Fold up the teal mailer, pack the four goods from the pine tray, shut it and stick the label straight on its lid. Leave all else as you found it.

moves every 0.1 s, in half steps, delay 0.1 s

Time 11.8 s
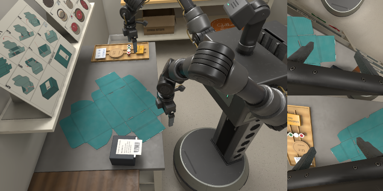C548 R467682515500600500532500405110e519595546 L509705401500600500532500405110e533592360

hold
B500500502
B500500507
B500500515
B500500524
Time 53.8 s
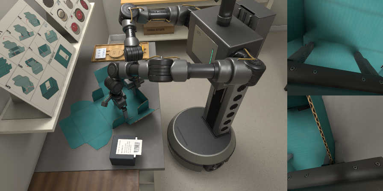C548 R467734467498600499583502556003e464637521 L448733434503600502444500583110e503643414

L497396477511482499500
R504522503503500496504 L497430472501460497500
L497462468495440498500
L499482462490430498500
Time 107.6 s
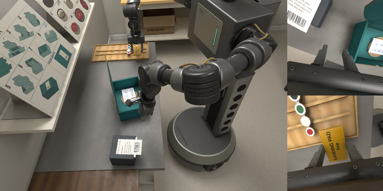C548 R469717546500600500600500503055e479623600 L479703400479598503476492597040e529606356

R485462378499490498500
R481464375500488500500
R477476375500488500500e447462374
R472488378500488500500e457466371
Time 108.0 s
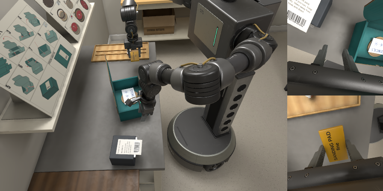C548 R466711524500600500600500510055e469619583 L480703400478598502476492597040e529606357

R468494375498486501500e466478376
R470496374498486501500
R468496375500486500500
R471498376500488500500
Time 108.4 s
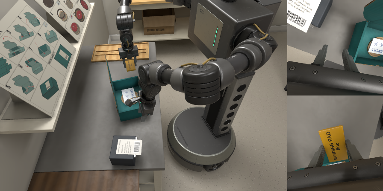C548 R460709500500600500598500519055e462614557 L480703400478598502476492597040e529606356

R484502376498490501500
R498508376498494501500e506508383
R507512373e514510376
R512514382
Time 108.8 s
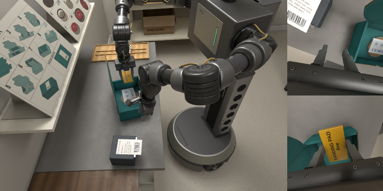C548 R457710475500600500597500524055e461616533 L479703400479598502476492597040e529606356

R512510422
R506504468
R499500498
hold
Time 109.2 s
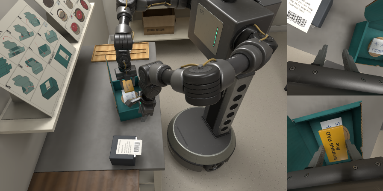C548 R459712461500600500597500524055e464618517 L480703400478598503476492597040e529606356

hold
hold
hold
R499498498
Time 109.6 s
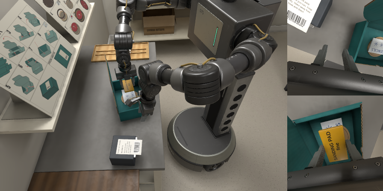C548 R459712461500600500597500524055e464618517 L480703400479598503476492597040e529606356

hold
hold
R500500500
hold
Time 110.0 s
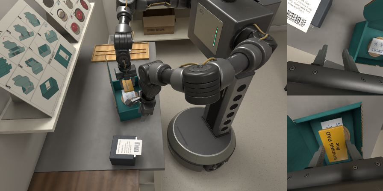C548 R459712461500600500597500524055e464618517 L480703400479598503476492597040e529606356

hold
R500530500
R499558498
R500578496
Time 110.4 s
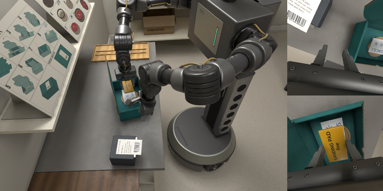C548 R459715461500600500597500524055e464619517 L480703400478598503476492597040e529606356

R497574495
R499562498
R500544500
R503524501
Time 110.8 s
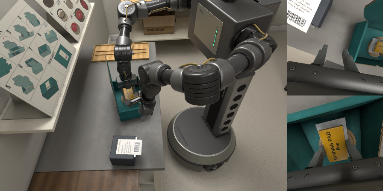C548 R458729461500600500597500524055e464630514 L479703400479598503476492597040e529606356

hold
R500502500
hold
hold
R500498500500500500511
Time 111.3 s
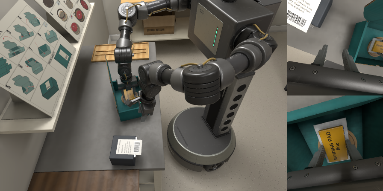C548 R458731461500600500597500524055e465632514 L480703400479598503476492597040e529606356

hold
hold
hold
R502496499
R502488499
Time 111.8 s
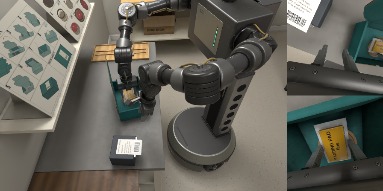C548 R458731461500600500597500524066e465632514 L480703400479598503476492597040e529606356

R502456504e497460508
R500410509
R499390530
R498408562
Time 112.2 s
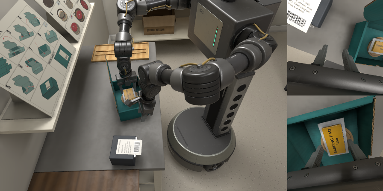C548 R458719461500600500597500524066e464625515 L479703400479598503476492597040e529606356

R496442598
R493468623
R491486637501502497491e492480630
R492496634501506497500
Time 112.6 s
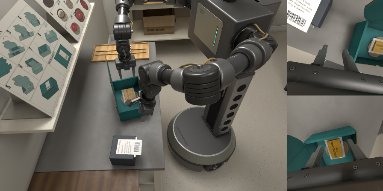C548 R457708485500600500597500524066e461614540 L479703400479598503476492597040e529606356

R494498629500510500483
R493500624500512500500
R493502627502512499493
R493504627502512499500e529500611
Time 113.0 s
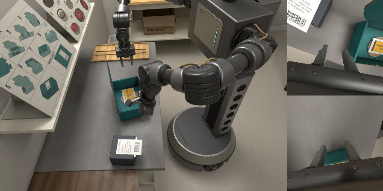C548 R456708510500600500599500517042e463614565 L480703400478598503476492597040e529606356

R493508627500510500500e537500613
R493514627500510500500
R493518627500508500500
R493520624502508499500
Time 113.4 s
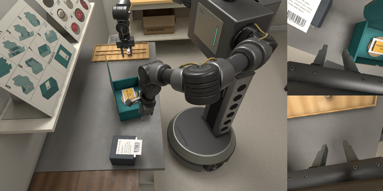C548 R454711535500600499599500510042e472616587 L480703400478598503476492597040e529606356

R492520625502508499500
R493520627501508502500e560514584
R493520627501508502500
R493518624500508500500
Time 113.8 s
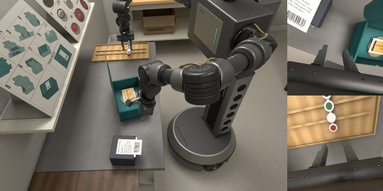C548 R453715560500600500600500505042e483619605 L479703400479598503476492597040e529606356

R497516600500506500500
R498510555
R499502516
hold
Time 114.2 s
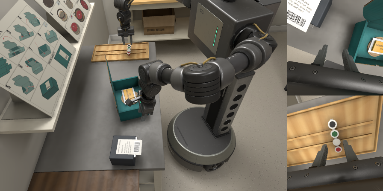C548 R452717573500600499600500502042e490621612 L480703400478598502476492597040e529606356

hold
hold
R500500500
R501516502500502500500
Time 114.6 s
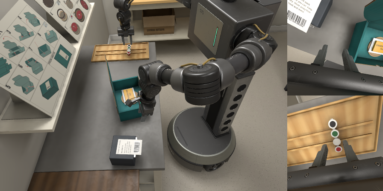C548 R452717573500600500600500502042e490621612 L480703400478598503476492597040e529606356

R504546503
R506562504
R505554502
R501540502
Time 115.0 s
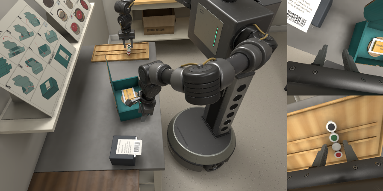C548 R453725573500600500600500501042e489624611 L480703400479598503476492597040e529606356

R500532500
R502524499500500500497
R502514499
R500506500
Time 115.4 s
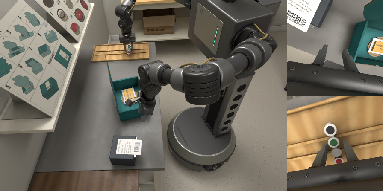C548 R453731573500600500600500501042e488627610 L480703400478598503476492597040e529606356

R500502500500500500497
hold
R500498500500500500497
hold
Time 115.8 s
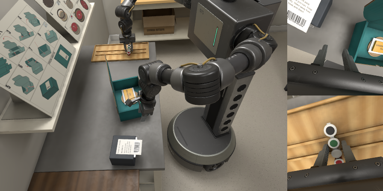C548 R453732574500600500600500501032e488628610 L480703400478598503476492597040e529606356

R500498500500500500497
hold
R502500499500500500497
hold
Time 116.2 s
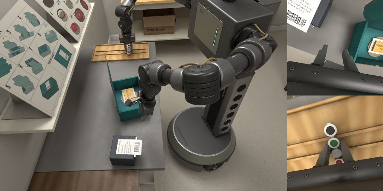C548 R453732574500600500600500501026e488628610 L480703400479598503476492597040e529606356

R500500500500500500497
hold
R500498500500500500497
R501478493
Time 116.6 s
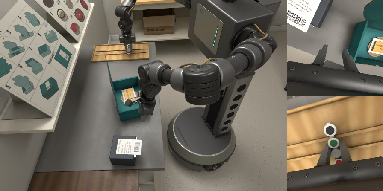C548 R453732574500600500600500501025e488628610 L480703400479598503476492597040e529606356

R502452481500500500497
R502442443500496500500
R505448399500494500497
R506458369500492500500
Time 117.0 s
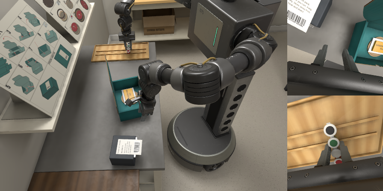C548 R453723566500600500600500503025e487625609 L480703400478598502476492597040e529606356

R506460362502490499500
R508460361500490500500
R509460363500492500500e439476397
R507464364500492500500e442472386
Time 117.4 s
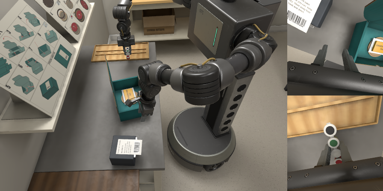C548 R455714536500600500600500509025e472620588 L479703400479598503476492597040e529606356

R505468363500490500500
R503476360499488498500
R503488360499488498500
R504494357500488500500e472490362
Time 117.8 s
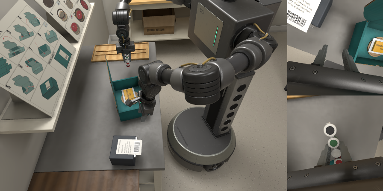C548 R455710512500600501599500516025e464617570 L480703400479598503476492597040e529606357

R504496357498488501500e484474358
R504498357498490501500e494480360
R507504360498492501500e503498364
R514512360
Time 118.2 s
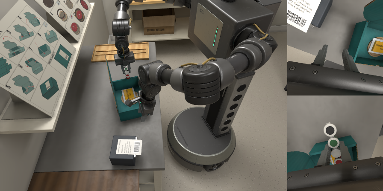C548 R456710481500600500597500523025e461614536 L480703400478598503476492597040e529606356

R516516364500498500500
R512512404
R508506453
hold
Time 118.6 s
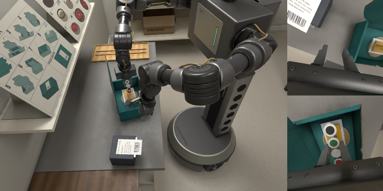C548 R459712461501600501597499524025e464618517 L479703400479598503476492597040e529606357

hold
hold
hold
R497546495
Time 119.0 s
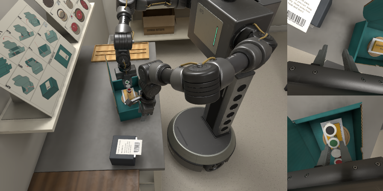C548 R459712462500600500597500524025e464618517 L479703400479598502476492597040e529606356

R496588493
R498592496
R498560501
R500528500
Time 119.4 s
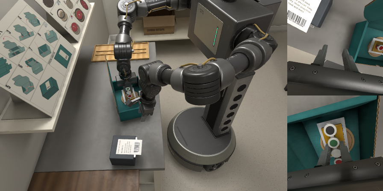C548 R458726460501600500597499524025e464627514 L479703400479598503476492597040e529606356

hold
R500500500
hold
hold
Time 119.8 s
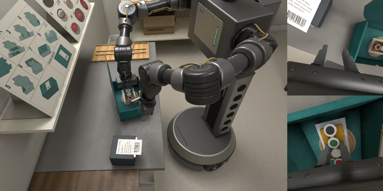C548 R458728461500600500597500524025e465630514 L480703400478598503476492597040e529606356

hold
hold
R501498502
hold
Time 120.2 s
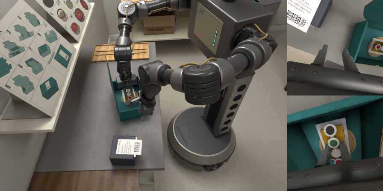C548 R458728461500600500597500524025e465630514 L480703400478598503476492597040e529606356

hold
hold
R500500500500500500507 L493496499499506498500
R500498500 L487492497498512496503
R500490500e499488498 L482488496498514496500
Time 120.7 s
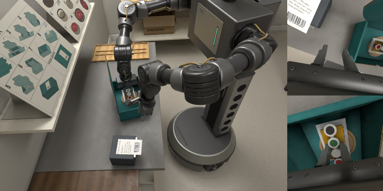C548 R458728461500600500597500524031e464630514 L478702400480598503480493598040e528606357

R501476502e499476503 L482488496498516496500
R501436506e496448513 L482488496498516496500
R501402515 L482490496497516495500
R500408549 L483490497497514495500
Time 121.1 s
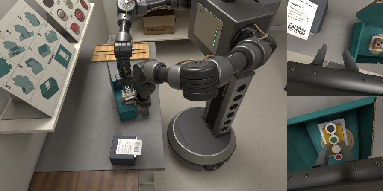C548 R458717462500600500597500524032e464621516 L475700399483598504490495599043e527604359

R499440586 L483490497498514496503
R494468617 L483488497498516496500
R491482619499496498503 L481488498498516496500
R483482585500472500500 L480490497496516497500
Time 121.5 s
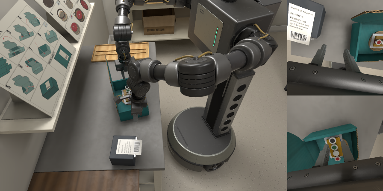C548 R457709479500600500597500524032e461615531 L472698398486599504499496600046e526603361

R475480544500444500506e503470537 L482490496496514497503
R471478517502428499500 L483490493498514496500
R466478513502426499503 L484490490498514496500
R467480514500426500500 L484490495497516495500
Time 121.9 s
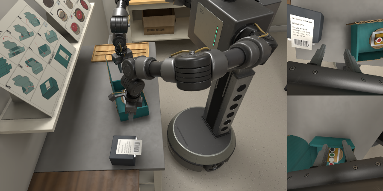C548 R453705488500600500582500558041e461610542 L468696397489599504509497600049e524601364

R466478517500426500503 L481488498497516495500
R466478517500426500500 L482490500498516496500
R470478515500426500500e507470501 L483490497498514496504
R469478514501424502500e508468503 L483490493498514496500
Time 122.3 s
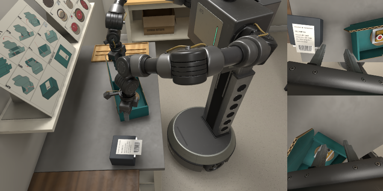C548 R446701491501600500543500590044e462605543 L464694397492600503520499598049e521600368

R468478512499424503506e508470503 L481490494498516496505
R467478514500426500500 L482490496498516496500
R468478516500426500503 L483490497496514496500
R466478517500424500500e504486503 L482490496496514496500
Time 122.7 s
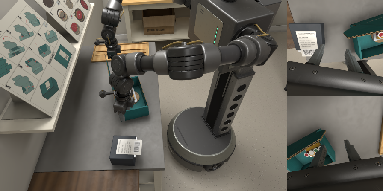C548 R439696494500600500494500600053e464600544 L461693396495600503530499595054e519599373

R468478516500424500503e501498511 L481490494498516496500
R467478514500424500500e501500506 L481488494498516496500
R467478514500426500500e500500504 L482488496498516496504
R467476514500424500503e502494499 L482488496498514496500e484506526
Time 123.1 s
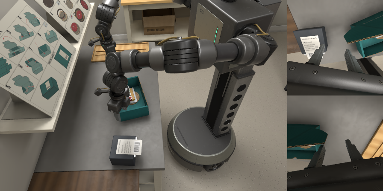C548 R433692497500600500445500584056e464598545 L457690395498600501540500592054e516598378

R470480515500430500500e502494499 L485492497498514496500e485512523
R480486510500454500500e502496499 L490496498
R491494505500480500500
hold
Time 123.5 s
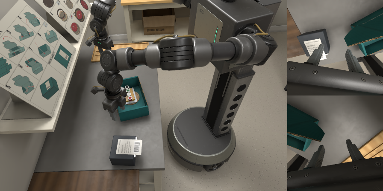C548 R428688499501600500417501556059e464597545 L454689394500600500547500588058e513599383

hold
hold
hold
hold
R510500470 L495500525
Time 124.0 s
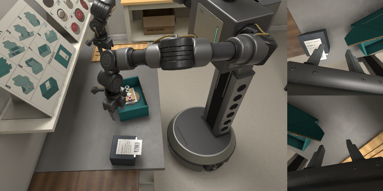C548 R428689499500600500417500556059e464597545 L454689394500600500546500589058e514599383

R518500442500502500497 L489498553500500500497
R522500424 L486498570
R518500430 L486500565500500500484
R515500454500504500485 L491500545500498500500
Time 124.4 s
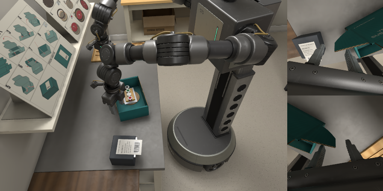C548 R431689488500600500418500557056e464598538 L452689404500600500546500589049e511600388

R511500481500510500477 L499500521500490500491
R511500499500526500500 L510500506500474500500
R517500503500544500500 L519500506500456500500
R525500501500562500500 L523500511500438500500
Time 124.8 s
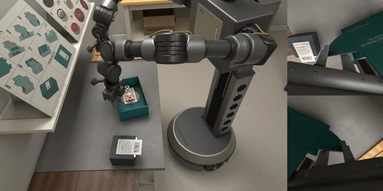C548 R434689485500600500428500569033e464599534 L453689408500600500532500595033e510601390

R530500498500570500495 L526500516500428500495
R534500492500568500500 L525498523500430500500
R533500490500560500494e500498504 L523498524500438500494e506494490
R530500485500548500500e503494496 L519500529502452499500e501492502
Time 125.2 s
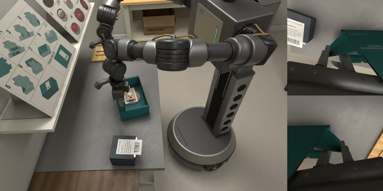C548 R440689483500600500465500594024e464601537 L458689412500600500487500599024e511602386

R527498482500538500492e502496490 L517500529500462500492
R526500476500524500500 L513500534500476500500
R521500476500510500493 L506500530500490500493
R520500468 L502500535502498499500
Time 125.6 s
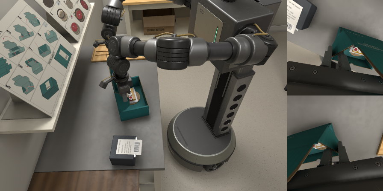C548 R444689480500600500482500598013e464600535 L460689417500600500469500595014e511601387

R514500470500500500494 L498500532500500500494
R507500478500500500489 L498500523500500500489
hold
hold
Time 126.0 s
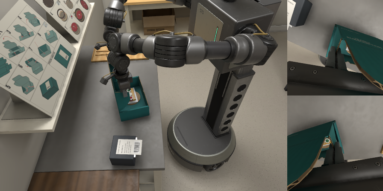C548 R446689475500600500482500598002e464600531 L460689422500600500469500595002e510602391

R503500501 L501502502
R513506504499500507500 L513508503499500507500
R526514507497500515500 L526514507497500515500
R533520508494500523500 L533522508494500523500
R534526510492500529500 L533526508492500529500
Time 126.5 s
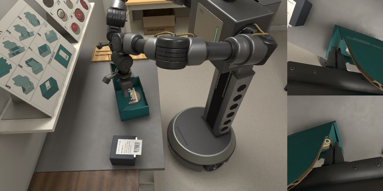C548 R448690476494600498482500598002e464600533 L462690423494600498469500595002e511601387

R533530508492500533500 L533530508492500533500
R530532510492500533500 L530532507492502533500
R527534509494496532500 L527534504489504532500
R525536510497492533500e500516460 L526536503488508533500
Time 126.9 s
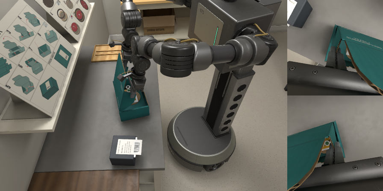C548 R455695478468594492481502598002e463603535 L469695425468594492470498595002e513604381

R523538511497488535500e508504436 L525538501485512532500
R520536512499488534513e512502422 L521534498486512530500
R513526507501492520500e510504444 L513524500491510518500
R506514504501496506500
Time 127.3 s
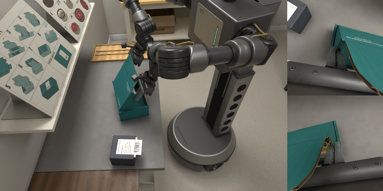C548 R459700479448584487475500597002e464603524 L473700425448584487476500597002e511608384

hold
R504496503
R519472506e519452479
R533448512501500497505e531420477 L500504500499500498500
